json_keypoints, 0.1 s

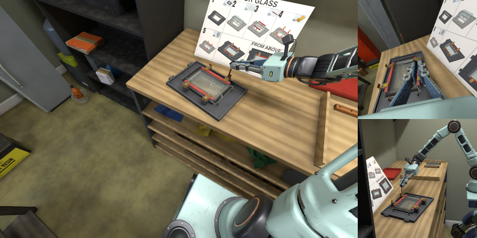R 536 223 1003, 21 88 -43, 97 -22 1, 5. Base. Head 30 58. Camera -20 170 1393, 46 27 -85, 51 -86 0
{"arm": {"points": [510.9, 117.6, 1053.8, 523.5, 226.1, 1002.6, 547.7, 220.6, 1002.9]}, "base": [0.0, 0.0, 0.000], "head": [0.530, 1.014]}

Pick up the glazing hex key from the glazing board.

{"arm": {"points": [511.1, 117.3, 1053.2, 509.8, 229.3, 1002.6, 561.4, 217.5, 1002.9]}, "base": [0.0, -0.1, 0.000]}
